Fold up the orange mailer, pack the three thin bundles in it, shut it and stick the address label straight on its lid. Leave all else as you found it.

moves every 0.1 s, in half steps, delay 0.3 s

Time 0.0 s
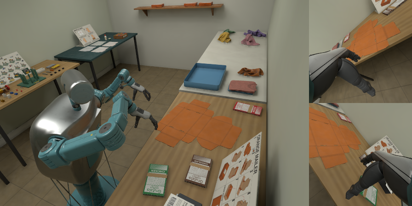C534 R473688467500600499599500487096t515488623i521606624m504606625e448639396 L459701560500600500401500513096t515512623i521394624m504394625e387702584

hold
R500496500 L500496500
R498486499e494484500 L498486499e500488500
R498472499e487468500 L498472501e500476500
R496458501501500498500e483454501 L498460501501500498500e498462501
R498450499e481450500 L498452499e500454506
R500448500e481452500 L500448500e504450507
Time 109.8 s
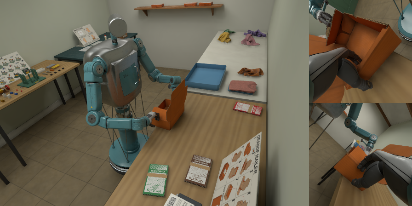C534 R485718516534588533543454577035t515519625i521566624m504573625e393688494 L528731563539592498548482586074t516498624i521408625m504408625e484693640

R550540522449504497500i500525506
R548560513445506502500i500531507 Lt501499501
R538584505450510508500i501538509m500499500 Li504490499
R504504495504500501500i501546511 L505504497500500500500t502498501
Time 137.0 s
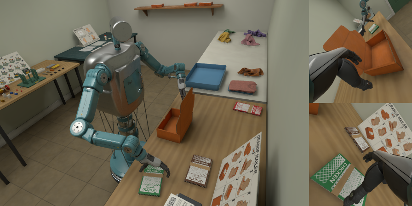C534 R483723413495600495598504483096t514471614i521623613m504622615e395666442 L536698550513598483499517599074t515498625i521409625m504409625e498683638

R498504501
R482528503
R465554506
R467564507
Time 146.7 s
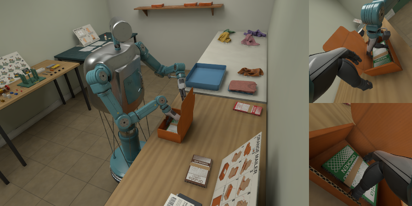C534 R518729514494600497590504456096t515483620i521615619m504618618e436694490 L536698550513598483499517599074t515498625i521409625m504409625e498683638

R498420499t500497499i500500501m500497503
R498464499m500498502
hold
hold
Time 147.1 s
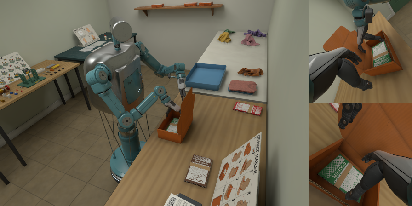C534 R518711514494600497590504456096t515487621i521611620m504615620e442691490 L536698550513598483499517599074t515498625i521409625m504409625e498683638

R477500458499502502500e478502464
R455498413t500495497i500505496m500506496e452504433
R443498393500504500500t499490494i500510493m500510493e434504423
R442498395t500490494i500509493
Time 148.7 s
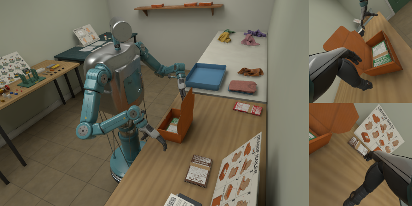C534 R480708444493600497586505449096t515470613i521623613m504624614e392675450 L536698550513598483499517599074t515498625i521409625m504409625e498683638

R544520398498522499500
R571526413498526499500
R588528424498528499500
R596528433498528499500
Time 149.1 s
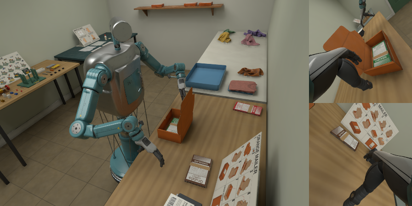C534 R482711421493600498580505440096t515470612i521623613m504624614e394672447 L536698550513598483499517599074t515498625i521409625m504409625e498683638

R597528436498526499500
R592526440498524499500
R561516464496516499500
hold
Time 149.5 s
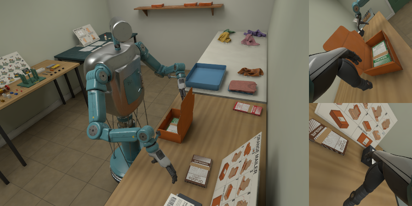C534 R503717404493600501564505424096t515470612i521623613m504624614e419675448 L536698550513598483499517599074t515498625i521409625m504409625e498683638

hold
hold
R502500501 B500499501
B497495508
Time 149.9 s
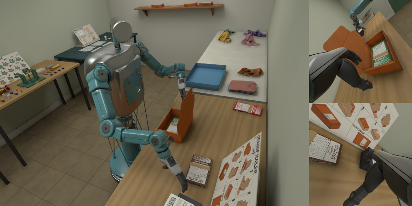C534 R508719401493600500560504420096t515470612i521623613m504624614e430673449 L536698550513598483499517599074t515498625i521409625m504409625e498683638

B492487520
B486477535
B481468548
B478462558
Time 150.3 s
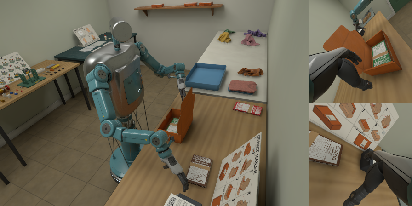C534 R512719402493600499564504423096t515470612i521623613m504624614e430674448 L533698553514598484495517598074t515498625i521409625m504409625e494683639

B476457565
B475453570
B474452572
B475454569
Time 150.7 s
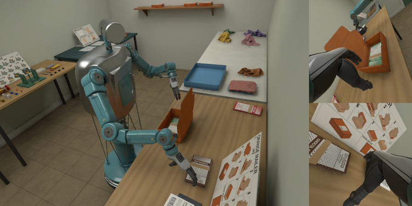C534 R522719408493600498575504434096t515470612i521623613m504624614e435673440 L519698560516598486479517596074t515498625i521409625m504409625e465683639

B477458564
B480464556
B483471545
B488480532
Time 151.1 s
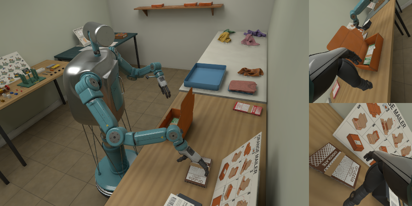C534 R536719419494600497588504453096t515470612i521623613m504624614e444673431 L498698567519598490457517589074t515498625i521409625m504409625e431683632

B493489517
hold
hold
hold
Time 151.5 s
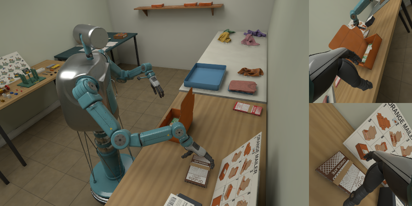C534 R541719424494600496592504461096t515470612i521623613m504624614e448673428 L490698568520598492450517585074t515498625i521409625m504409625e414683626

hold
hold
R501544504
R501586509
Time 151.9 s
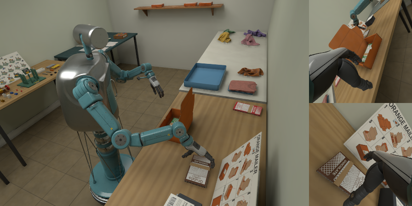C534 R541719424494600496592504461096t515470612i521623613m504624614e448674428 L491698568520598492450517585074t515498625i521409625m504409625e415683626

R501590509
R501564504
R500534500
R498512499
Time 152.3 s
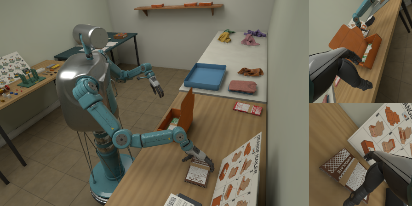C534 R541732425494600496592504461096t515470612i521623613m504624614e448676432 L491698568520598492450517585074t515498625i521409625m504409625e415683626

hold
hold
Rt500503501i500497502m500497502
Rt500505503i500495504m500495504
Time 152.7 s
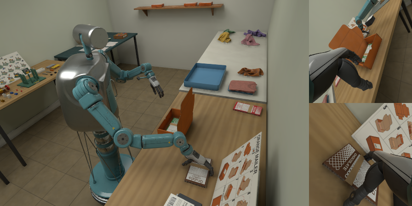C534 R541736426494600496592504461096t515470612i521623613m504624614e449677433 L491698568520598492450517585074t515498625i521409625m504409625e415683626

Ri500495504
R500502500t500502502i500495504m500494504
Rt500501501i500494504m500493504
Rt500501501i500493504m500493504
Rt500502501i500493504m500493504
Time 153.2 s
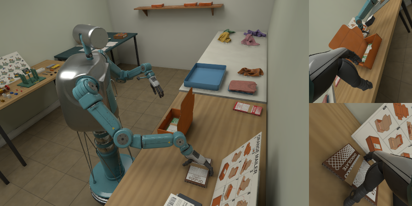C534 R541736425495600496592503461096t515474615i521619617m504622617e448677433 L491698568520598492450517585074t515498625i521409625m504409625e415683626

Rt500504502i500499500m500492504
Rm500492504
Rt500504502m500491504
Rt500503502
